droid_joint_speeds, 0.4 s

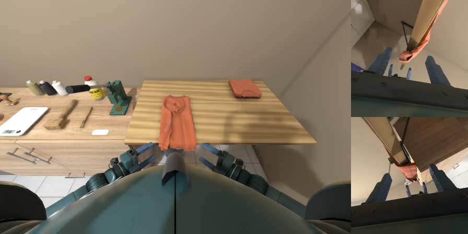R joints -22 52 -32 120 -165 -6 -66, 331 -124 780, 67 71 -21, -31 1 -95, 78. L joints -21 49 -32 123 -165 0 -68, 333 106 788, 67 -70 -23, 31 -1 95, 70. Torso joints 353. Base. Head 0 49. Camera 107 0 1278, 66 0 -75, 0 -100 0

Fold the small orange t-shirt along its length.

[0.19, -0.12, -0.13, -0.05, 0.00, 0.12, -0.02, 0.32, 0.16, -0.11, -0.10, -0.04, 0.00, 0.11, -0.02, 0.36, 0.000, 0.000, 0.000, 0.000, 0.00, 0.00]
